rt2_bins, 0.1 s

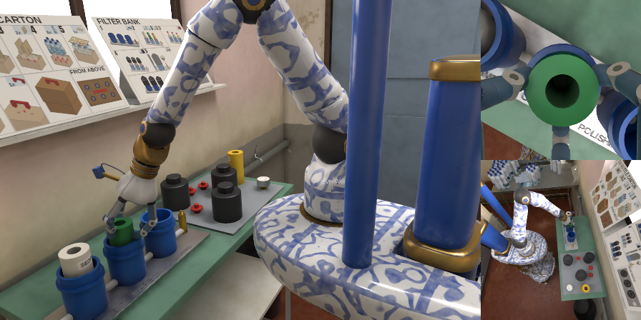R 419 332 140, 31 30 -90, 25 -94 -22, 52, tips 0 -34 146, 32 18 146, -27 16 146. Base. Camera -276 679 541, 64 -70 -32, -75 -66 -5

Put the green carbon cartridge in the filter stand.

0 128 128 128 128 128 128 153 128 122 129 135 134 130 124 131 129 128 128 128
